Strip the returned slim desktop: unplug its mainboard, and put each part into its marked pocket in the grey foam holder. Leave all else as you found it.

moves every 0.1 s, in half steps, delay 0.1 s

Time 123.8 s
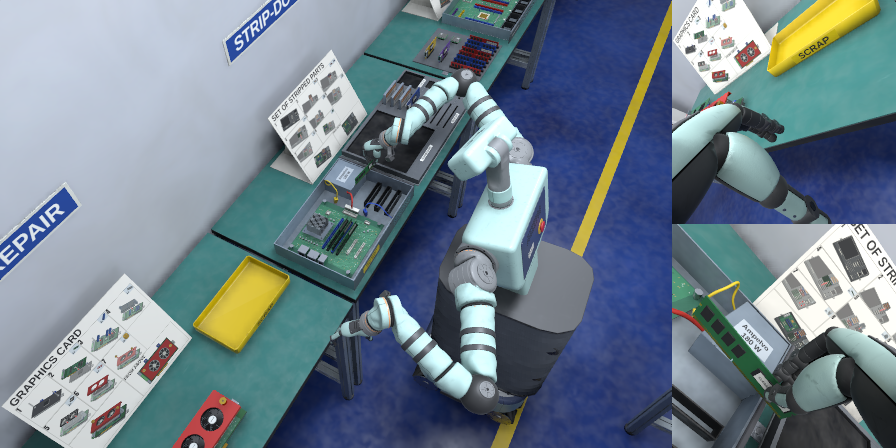C553 R516842576499600499413500550000t514534604i518545606m504544606e591792612 L494847412500600500600500503080t513510603i518411604m503410605e570821364

R565504591
R565504591t500514495i499490496
R565504591
R563504590
R563502590
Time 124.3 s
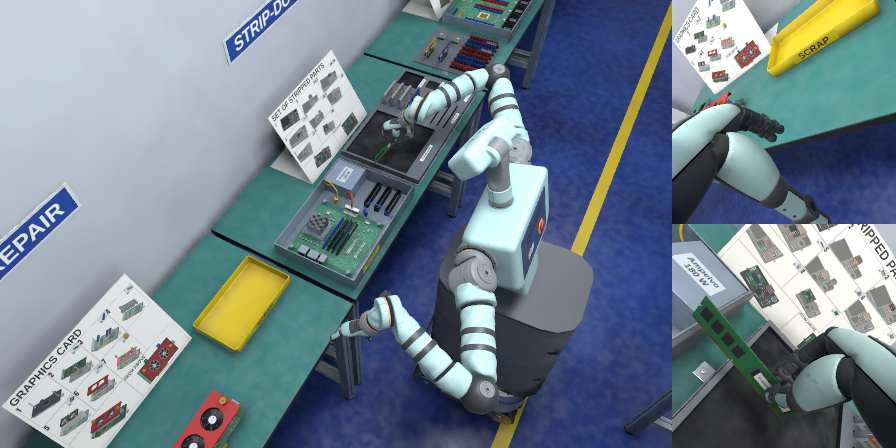C553 R533844602500600499413500550000t513534605i518545606m504544606e620795620 L494846412500600500600500503080t513510603i518411604m503410605e570821364

R565502591500502498500
R563502590
R563502590
R563502590
R563504590
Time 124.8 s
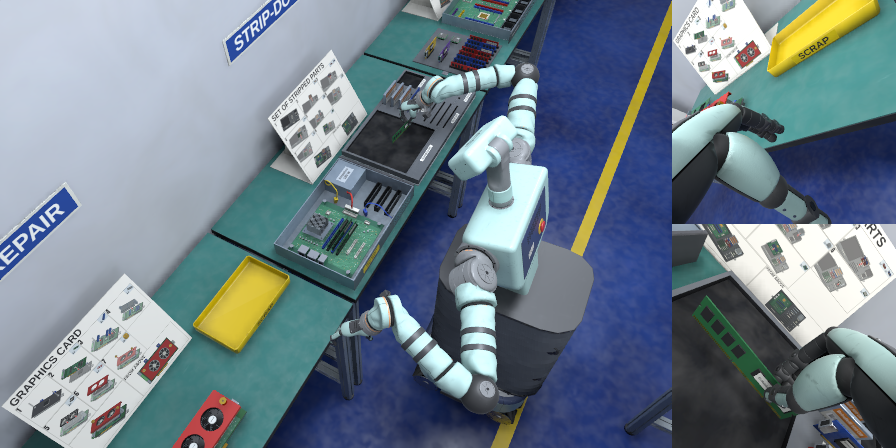C553 R550845627500600499413501550000t513534605i518545606m504544606e643794618 L494846412500600500600500503080t513510603i518411604m503410605e570821364

R564504588
R566502589
R566502589
R564502588
R562506588
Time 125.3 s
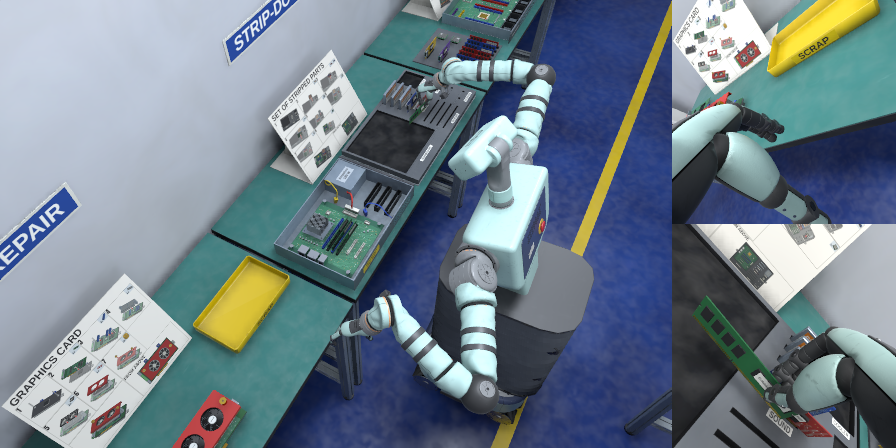C553 R567847652500600499414501550000t513534605i518545606m504544606e654792613 L494846412500600500600500503080t513510603i518411604m503410605e570821364

R560510586
R549532569
R534550546
R518548522
R507532506
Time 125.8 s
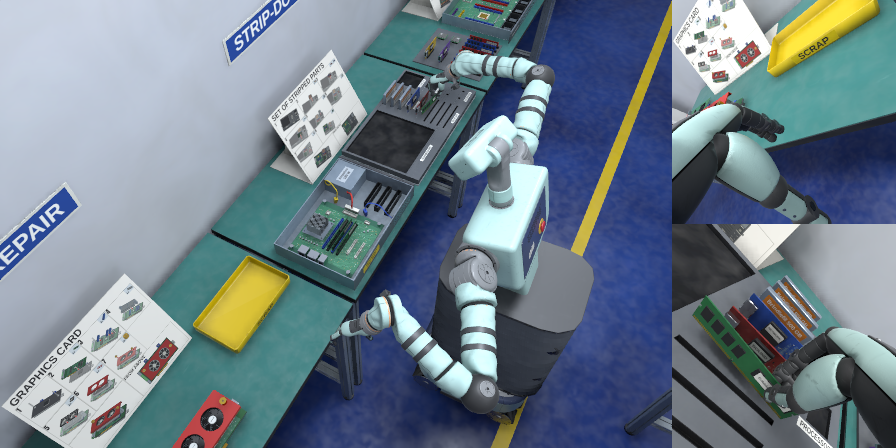C553 R580856671500600499414501550000t513534605i518545606m504544606e654793614 L494846413500600500600500504080t513510603i518411604m503410605e570821364

R502514498
hold
hold
R500496498
hold
R500498498502496500500
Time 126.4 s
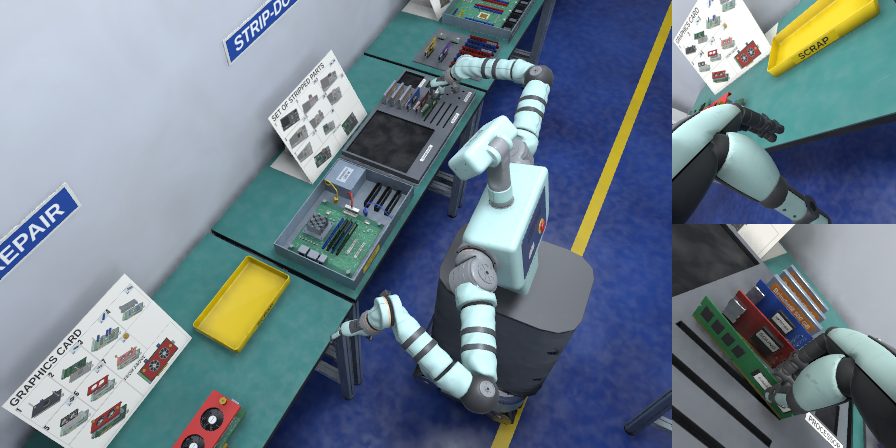C553 R580859671500600500414501550000t513534605i518545606m504544606e653794614 L494846413500600500600500504080t513510603i518411604m503410605e570821364

R502498498504492503500
R502498498505490505500
R502498498505490505500
R502500498504490503500
R500502498502492502500
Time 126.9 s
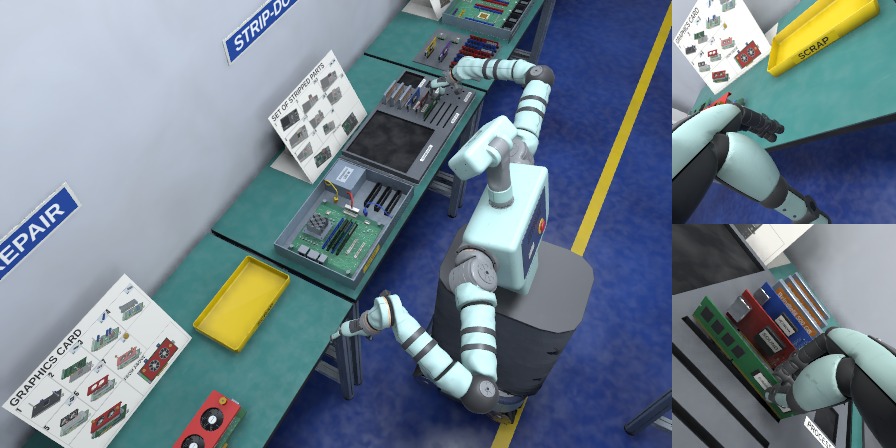C553 R580859671497600503410496543000t513534605i518545606m504544606e654794614 L494846413500600500600500504080t513510603i518411604m503410605e570821364

R500504498
R500504498
R500506498
R502506498
R502506498
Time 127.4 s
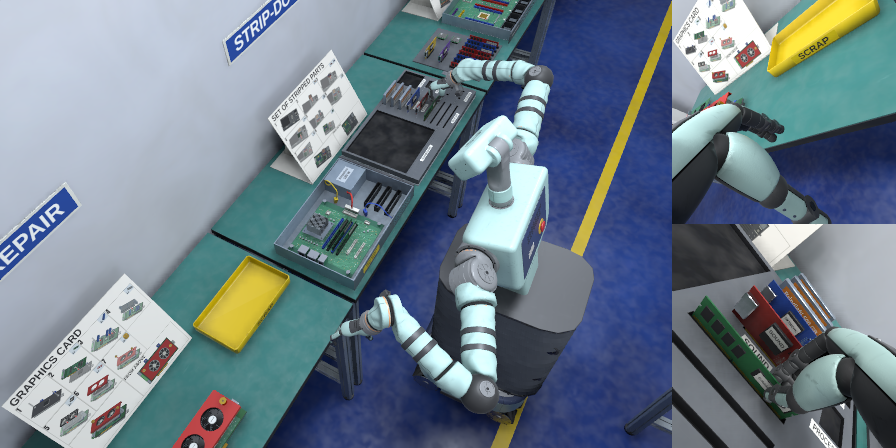C553 R580862671497600504409495541000t513534605i518545606m504544606e654794614 L494846413500600500600500504080t513510603i518411604m503410605e570821364

R502506498
R502506498
R500504498
R500502498
hold
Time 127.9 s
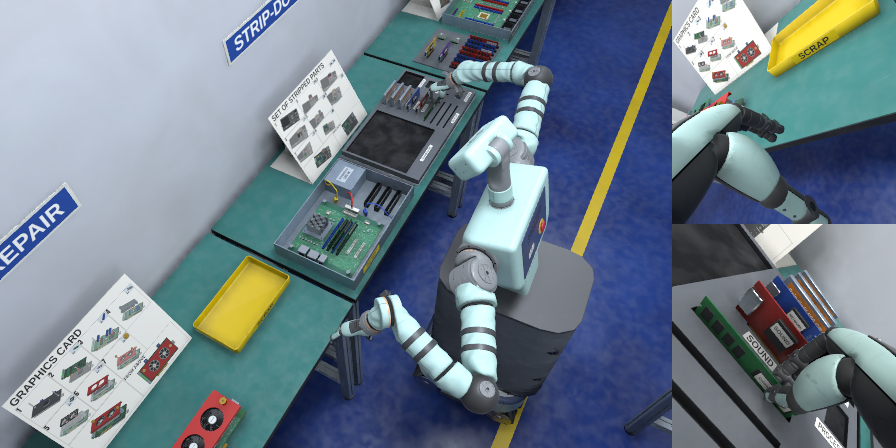C553 R580863671496600504409495541000t513534605i518545606m504544606e653795614 L494846412500600500600500504080t513510603i518411604m503410605e570821364

hold
Rt500507497i500495498m500497498
R502500498t499500500i500500501m500499500
Rt500499500i500501500m500501500
Rt500499500i500502500m500502500
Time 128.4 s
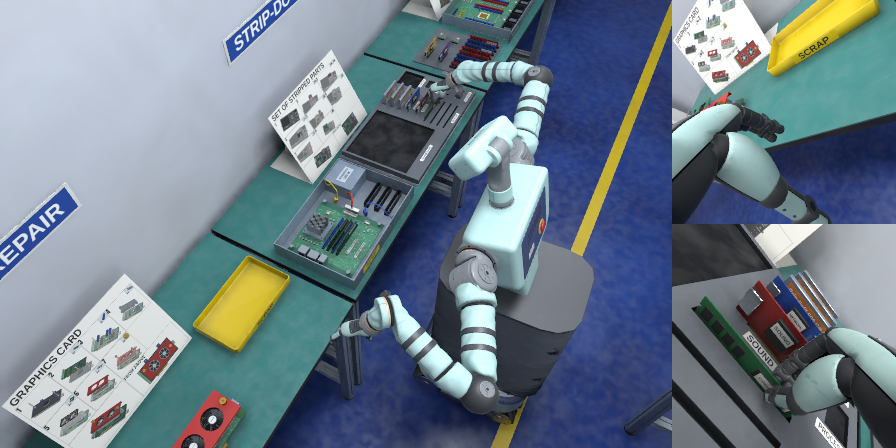C553 R580863671497600504409495541000t513532605i518546606m504544606e653795615 L494846412500600500600500504080t513510603i518411604m503410605e570821364

Rt500498500m500503500
Rt500498500i500503500m500503500
Rt500495500i500505500m500505500
hold
Ri500502500m499503500
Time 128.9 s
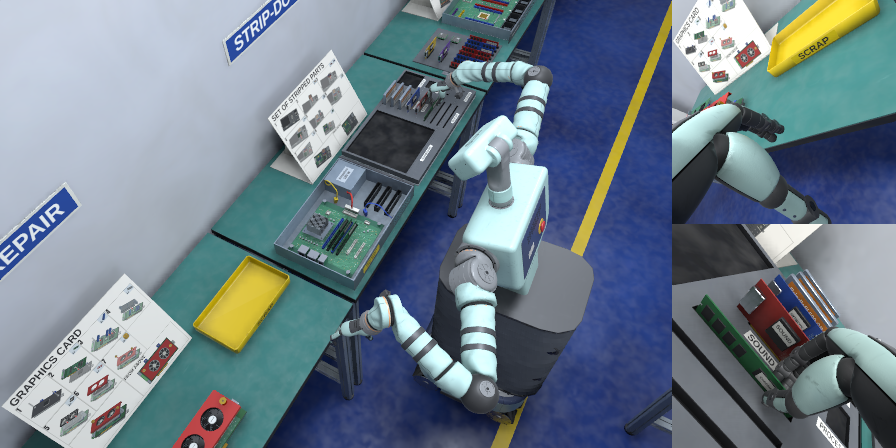C553 R580864671497600504409495541008t513529605i518550606m504549606e653795615 L494846413500600500600500504080t513510603i518411604m503410605e570821364

hold
hold
R501498496t500500499
hold
R500496498
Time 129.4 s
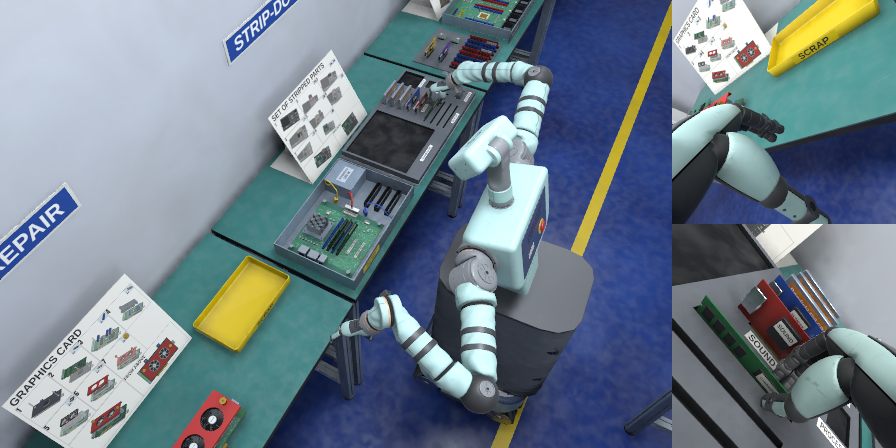C553 R580864670497600504409495541011t513527604i518551606m503551606e653795614 L494846413500600500600500504080t513510603i518411604m503410605e570821364

Rt500501500i500500499
hold
hold
R502486498
R500470498
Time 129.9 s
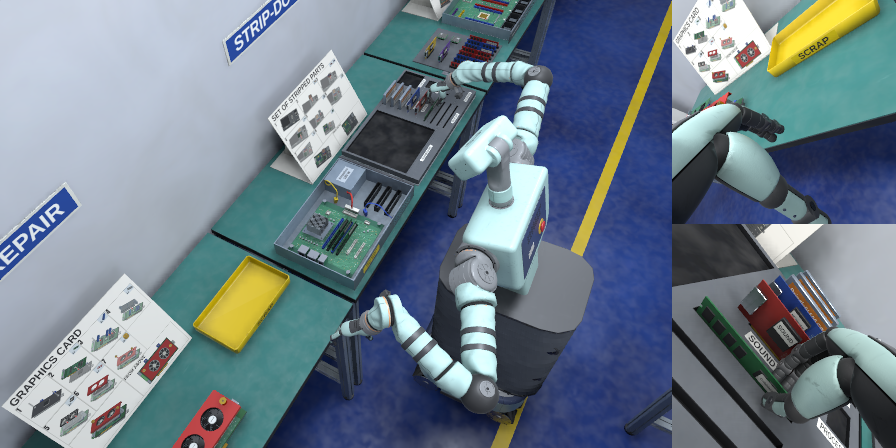C553 R580864670497600503409496541010t513528604i518551605m503551606e653795614 L494846413500600500600500504080t513510603i518411604m503410605e570821364

R497444493
R491426484
R473432460
R456450434t500501500i500499500m500499499
R445472419500502500500t500503499m500498499
